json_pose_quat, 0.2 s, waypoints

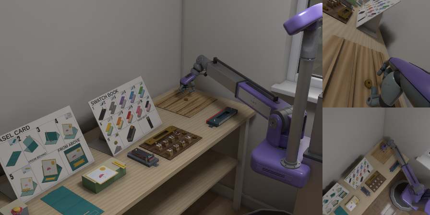R 786 -236 48, 0 0 -100, 56 83 0, 17, tips 17 23 104, 17 73 106, 6 37 87, -8 31 78, -18 32 71. Base. Camera -493 1775 1135, 53 -72 -45, -81 -59 0
{"arm": {"position": [0.786, -0.236, 0.048], "rotation": [0.001, -0.293, -0.956, 0.001], "gripper": 0.017, "thumb": [0.017, 0.023, 0.104], "index": [0.017, 0.073, 0.106], "middle": [0.006, 0.037, 0.087], "ring": [-0.008, 0.031, 0.078], "little": [-0.018, 0.032, 0.071]}, "base": [0.000, 0.000, 0.000]}

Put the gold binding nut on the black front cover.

{"arm": {"position": [0.786, -0.235, 0.044], "rotation": [0.001, -0.302, -0.953, -0.001], "index": [0.017, 0.073, 0.105], "little": [-0.017, 0.033, 0.071]}}
